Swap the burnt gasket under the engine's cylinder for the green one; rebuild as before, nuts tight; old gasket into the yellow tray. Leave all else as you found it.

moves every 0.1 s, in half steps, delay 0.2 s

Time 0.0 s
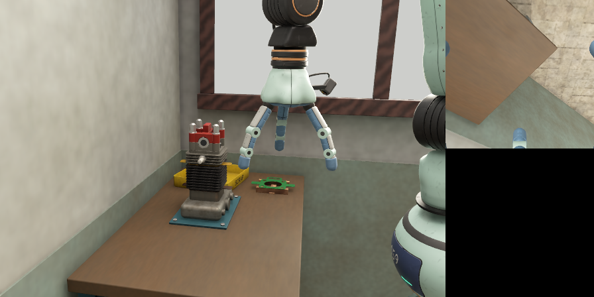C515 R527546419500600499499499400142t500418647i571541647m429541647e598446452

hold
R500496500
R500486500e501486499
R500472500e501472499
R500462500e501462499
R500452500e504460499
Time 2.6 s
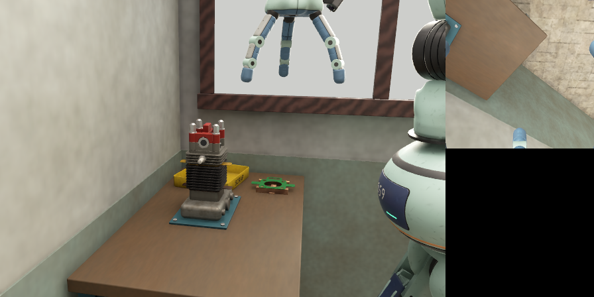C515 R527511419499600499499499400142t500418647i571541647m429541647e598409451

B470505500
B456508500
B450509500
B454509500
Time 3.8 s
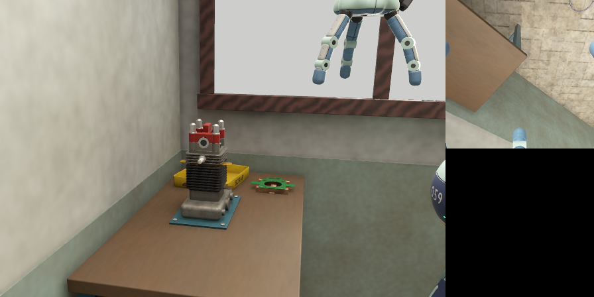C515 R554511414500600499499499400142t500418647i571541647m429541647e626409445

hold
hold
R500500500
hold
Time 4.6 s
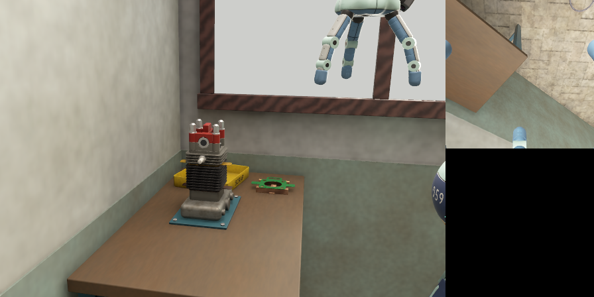C515 R554512416500600499495499400132t500426647i564537647m436537647e626409445

R473518572500528500500t500506500i491495500m509495500
R470522578500530500500t500505500i497498500m503498500
R469522582501532501500t500506500i496498500m504498500
R466522584503532500500t500501501i492495501m508495501
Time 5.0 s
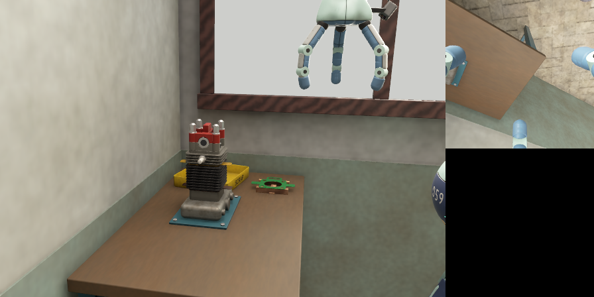C515 R548516431500600499476499403111t500435647i554532647m446531647e622410445

R466522584503532500500t500497500i499499500m501499500
R467522583501532501500t500502500i499500500m501500500
R467522583501534501500t500508500i491495500m508495500
R466522584501534501500t500521499i475486497m525486497
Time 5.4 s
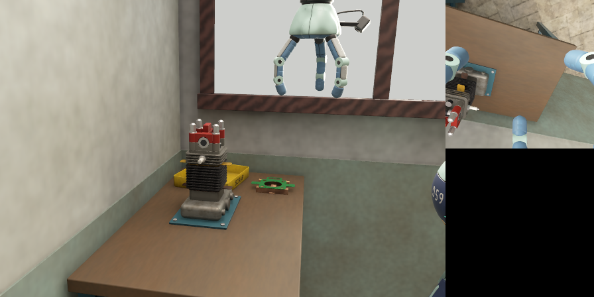C515 R540520450500600499453499412106t500435647i551530647m449530647e614412447

R466522584503532500500t500501499i502501499m498501499
R466522584503532500500
R466522584501532501500
R467522583501532501500t500496500m493504500
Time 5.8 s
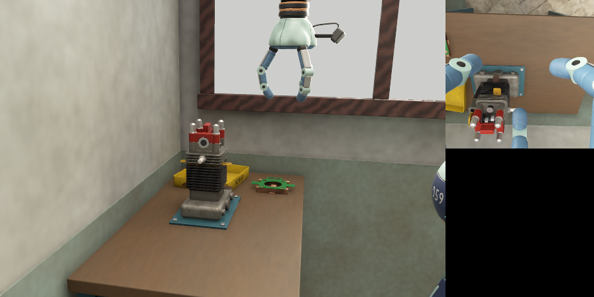C515 R532526469500600500432500427091t500444646i545526647m455526647e603416452

R467522580501532501500
R471518569501528501500
R477514558501522499500
R483512544501516499500
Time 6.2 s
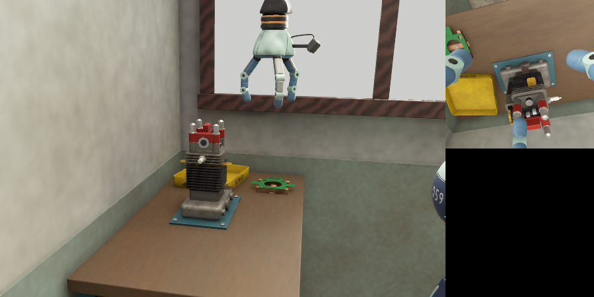C515 R525530486500600499417499445104t500440646i552530646m448530647e594421460

R487508530501512501500
R494504514
R500500503
hold
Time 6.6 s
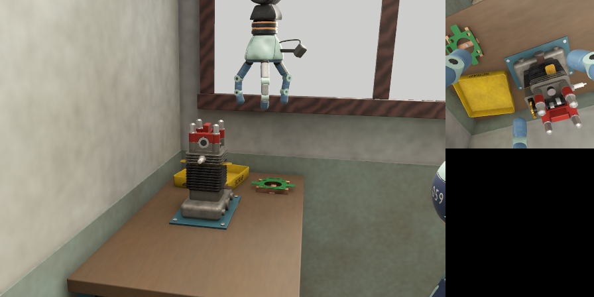C515 R523532494500600499412500453104t500440646i552530646m448530647e590424463

hold
R489500494500538500500t500513500i491495500m508495500
R478502490501574499500t500516500i489493500m510494500
R472502490501588499500i489493500m510494500
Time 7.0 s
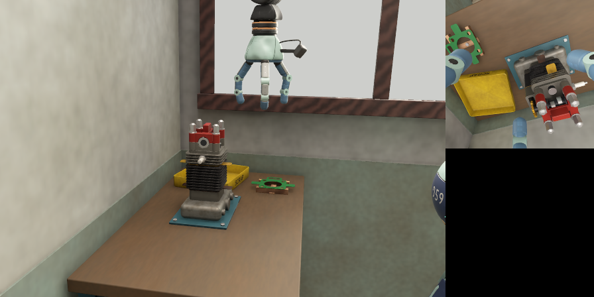C515 R522532493500600500407500463101t500442647i551529646m449529647e590424463

R474502491501588501500t500505500i489494500m510494500
R475500490501588501500t500504500i489494500m510494500
R475502490500586500500t500511500i490494500m510494500
R475502490500588500500t500511500i490494500m511494500
